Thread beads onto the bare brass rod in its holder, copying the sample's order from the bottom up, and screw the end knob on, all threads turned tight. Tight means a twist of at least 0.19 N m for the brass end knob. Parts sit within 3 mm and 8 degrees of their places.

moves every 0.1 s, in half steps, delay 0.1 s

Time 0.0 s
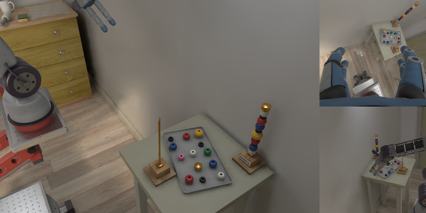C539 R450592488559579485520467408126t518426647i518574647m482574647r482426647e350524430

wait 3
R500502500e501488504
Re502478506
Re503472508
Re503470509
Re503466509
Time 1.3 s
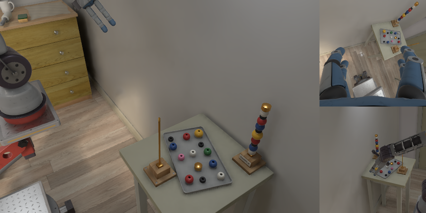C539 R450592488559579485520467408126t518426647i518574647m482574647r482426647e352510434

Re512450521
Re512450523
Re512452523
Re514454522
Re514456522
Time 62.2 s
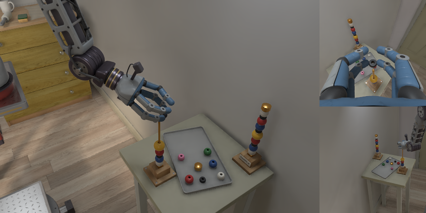C539 R503617392586546475472500404018t518483647i518517647m482517647r482483647e414502418

R486504503
R490508501
R496512501
R500512500r500506499
R500512500r500506498
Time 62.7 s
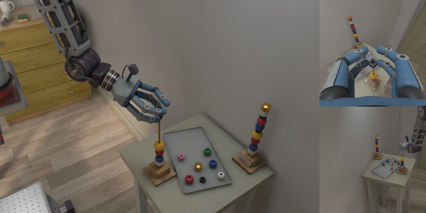C539 R500619392586546475472500404018t518483647i518517647m482517647r482483647e414502418

R500520500
R500530500
R500542500
R500554500
R500570500
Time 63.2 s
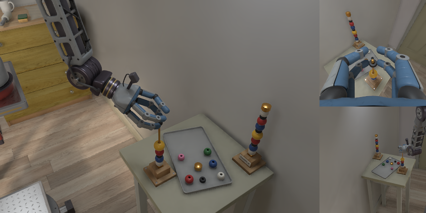C539 R500626392586546475472500404018t518483647i518517647m482517647r482483647e419507416

R498576501
R498568501
R500554500t500499500i500501500m500496499r500504499
R500536500t500495500i500505500m500500499r500500499
R500524500t500494500i500506500m500502499r500498499
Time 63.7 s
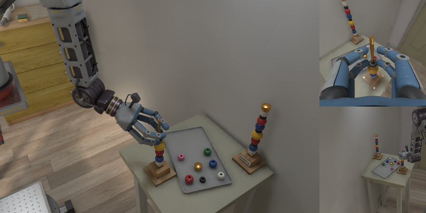C539 R500643392586546475472500404019t518483647i518517647m482518647r482483647e430521413

Rm500502499r500498499
R500504500i500502500m500503500r500497499
Rm500503501r500497501
Rm500503501r500497501
R500498500i500501500m500503501r500497501
R506482498501500502500t500496499i500504500m500505500r500494500
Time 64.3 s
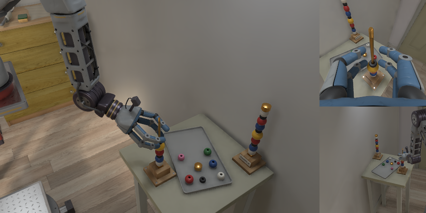C539 R500645392586545475472500404029t518477647i518523647m482522646r482479646e432524412

R517464494501500504500t500495500i500505500m500505500
R538444487504502511500t500496500
R562434482504504518500
R579434484506506523500m500501500
R592450491507508525500
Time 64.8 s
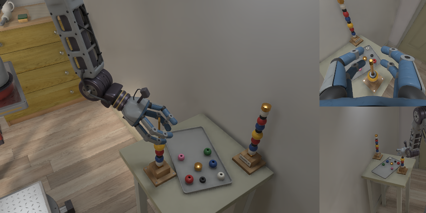C539 R507635390582552475471500404039t518472647i518527647m482527647r482473646e425514415

R595480504507512521500
R590512521506514517500
R581550531505516513500
R572572534503514509500
R563590528502514506500
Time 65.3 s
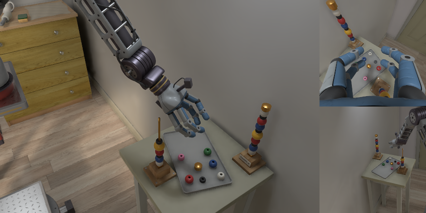C539 R530633392569566471461500408039t518472647i518528647m482527647r482473646e430517421

R557594522501512504500
R553598517501510504500
R548598515501508502500
R540596511501508502500
R532590508503506501500
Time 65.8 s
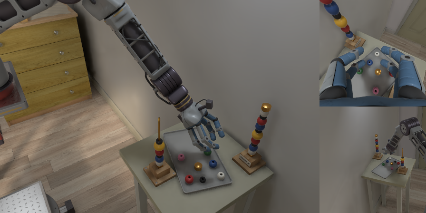C539 R545657398563570466452500412039t518472647i518528647m482527647r482473646e445542426

R523566505
R511544502500502500500
R504522501
R502512499
hold
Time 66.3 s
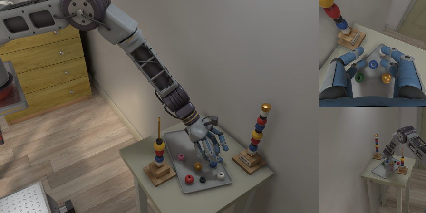C539 R550673399561571464449500414039t518472647i518528647m482527647r482473646e451557428

R500500500
hold
hold
R498512501
R496526501
R496536501
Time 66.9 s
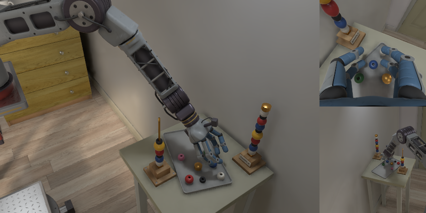C539 R550675399561571464450500414039t518472647i518528647m482527647r482473646e451558427

R498536501
R500528500
R500522500t500502500i500498500m500498500r500501500
R500512500t500506500i500494500m500495500r500505500
R500508500m500495500
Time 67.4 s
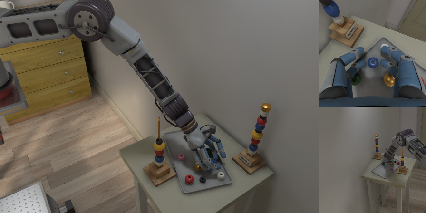C539 R550682399561571464450500414037t518474647i518527647m482527647r482473646e452565427

Rt500506500i500494500m500495500r500505500
Rt500501500i500499500m500499500r500501500
Rt500505499i500494498m500494498r500505499
Rt500506498i500491497m500491497r500509498
hold
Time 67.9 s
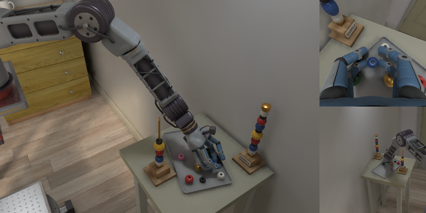C539 R550683399561571464449500414021t518481646i518519646m482521646r482478646e453565427

Rt500497501i500503502m500499501r500502501
R500498500i500506502
R497486499r500502500
R496470499500498500500t500499500r500503499
R489442498m500497499
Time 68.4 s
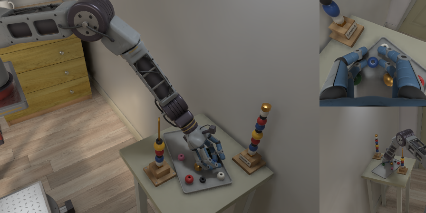C539 R550681399561571464450500414023t518480647i518519646m482522647r482479647e452564427

R478420497500496500500r500503499
R466404495501494502500m500496499r500503499
R458402496501492502500r500504499
R454400495501492502500m500496499
R451402494501492502500
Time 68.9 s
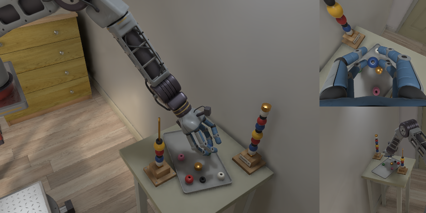C539 R542659398563571468454500411024t518480646i518520646m482521647r482479647e446543426

R449404493500492500500m500495499r500504498
R446404492500492500500r500505498
R443406489500490500500
R441410483500490500500m500494498
R437416478500488500500
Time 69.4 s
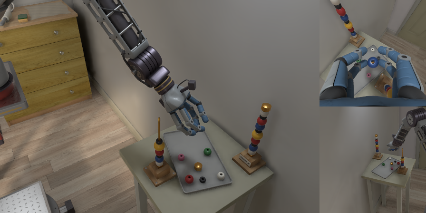C539 R528634396565571473462500408024t518480646i518520646m482521647r482479647e431518424

R434420475502486499500
R429432474502488499500r500506499
R429450479500490500500m500494498
R445474490500492500500
R465490498
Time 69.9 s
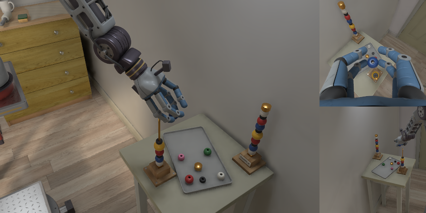C539 R510617391568570480471500404024t518480646i518520646m482520647r482479647e412500420

R484500502r500507498
hold
R500500500m500494498
R500500500
Rr500508497
hold
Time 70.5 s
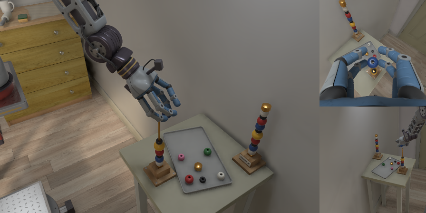C539 R507617391568571481472500404024t518480646i518520646m482520647r482479647e409498419

Rm500493498
Rr500508498
R498500501
R490500501
R478500504m500492498
R474502505
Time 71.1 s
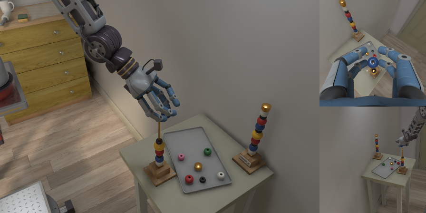C539 R506617391568571481472500404024t518480646i518520646m482521647r482480647e408498420

R478506504
R486510503m500491498
R494512500
R498512501r500509497
R500516500
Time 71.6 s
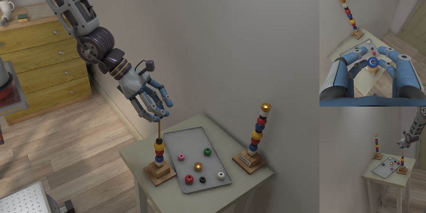C539 R501618392568570481472500404024t518480646i518520646m482520647r482479647e407497420

R500524500
R500536500
R500554500
R500570500m500491497
R500576500m500490497
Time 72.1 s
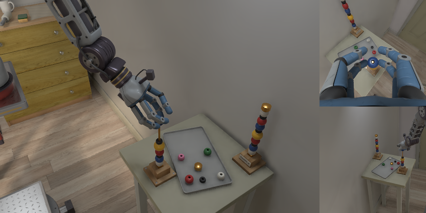C539 R501626392568570481472500404024t518480646i518520646m482521647r482480647e413501418

R498568501t500498500i500502500m500492497r500507497
R498550501t500494500i500505500m500497498r500503498
R500532500t500494500i500506500m500499498r500501498
R500514500m500500498
Rm500500499r500500499
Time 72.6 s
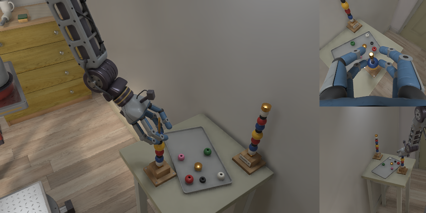C539 R501641392568570481472500404033t518475647i518524647m482521646r482479646e423511415

Rm500501500r500499500
Rm500501500
R502498499500498500500t500499500i500501500m500504500r500497500
R508484499500496500500t500498500i500502500m500505501r500495501
R519470500501492502500m500505501r500495501
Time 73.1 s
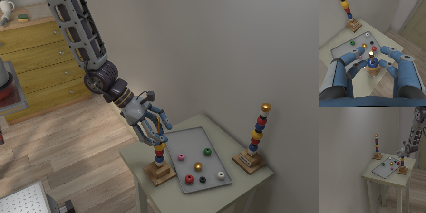C539 R501642392568571481473500404037t518474647i518526647m482523645r482477645e423511415

R541460502501482502500
R558460501501472504500
R561466497501470504500
R555474493501472502500
R551484495501472502500
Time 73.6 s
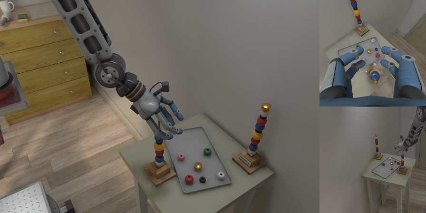C539 R512633392569572493490500401040t518472647i518528647m482528646r482472646e420509413

R546492492501472502500
R545502488500468500500
R543512485500464500500
R535526479500462500500
R526538478500462500500
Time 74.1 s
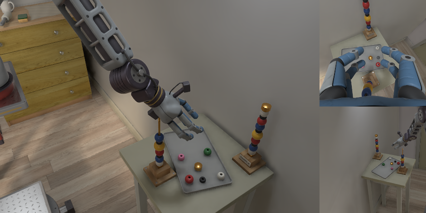C539 R525631390568573511517500401040t518472647i518528647m482528646r482472646e424516406

R517552477502462499500
R510562481501462497500
R503570484503462497500
R499574490502462495500
R495582493504462494500
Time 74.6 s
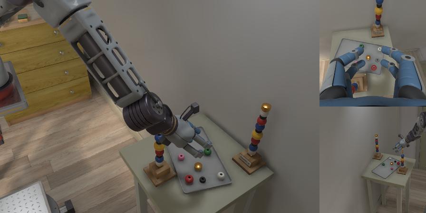C539 R529645385560572534549500413040t518472647i518528647m482528646r482472646e432533395

R495586498504464494500
R496588499505468496500
R494584502503472497500
R496566501501480497500
R498542501501490497500
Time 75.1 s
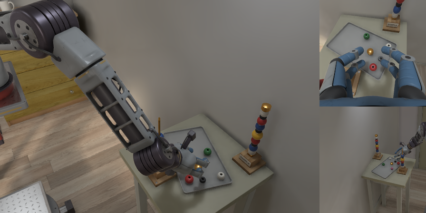C539 R527667385549569553573500432040t518472647i518528647m482528646r482472646e438558386

R500520500
R500512500
hold
hold
hold
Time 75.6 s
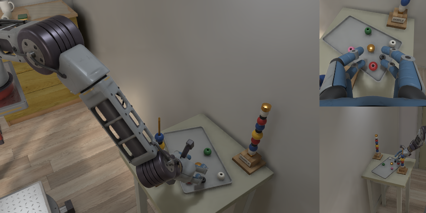C539 R527673385548568556576500435040t518472647i518528647m482528646r482472646e439565384

R497512497
R494524496
R494534496
R497534499
R499530498
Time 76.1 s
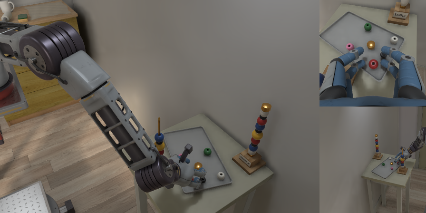C539 R526678384548568556576500435040t518472647i518528647m482528646r482472646e439568384

R500522500t500502500i500498500m500499500r500501500
R500512500t500505500i500495500m500496500r500504500
R500506500
Rt500505500i500495500m500496500r500504500
Rt500504500i500495500m500496500r500504500
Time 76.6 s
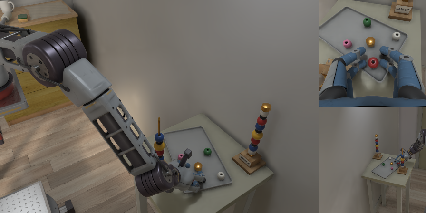C539 R526682384548568556576500435031t518477647i518524647m482525646r482476646e440572383

Rm500496500r500504500
Rt500503499i500496499r500504499
Rt500505498i500492497m500493498r500507498
Rm500492498r500507498
Rt500504499i500494498r500508498
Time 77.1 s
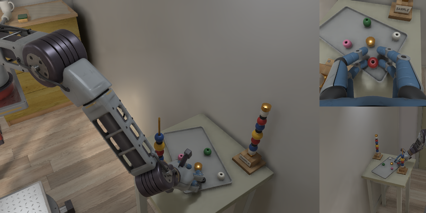C539 R526682384548568556576500435016t518483645i518516645m482521646r482479646e440573383

R500498500m500492498
R500486500t500496502i500507503m500499501r500501501
R500468500500504500500
R501440497498514501500m500498500
R501420496499526503500r500503500
